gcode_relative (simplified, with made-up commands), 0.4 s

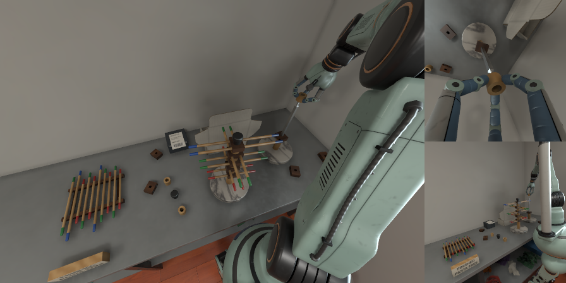R 417 -377 387, 30 -4 -95, 95 -11 30, 28, tips 0 -21 146, 19 10 146, -20 11 146. Base. Head -22 50. Camera 39 181 766, 59 -24 -77, -38 -93 0

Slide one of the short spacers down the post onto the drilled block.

G91 G1 X0.5 Y-0.4 Z-25.8 A-0.4 B0.2 C0.0 S13.1
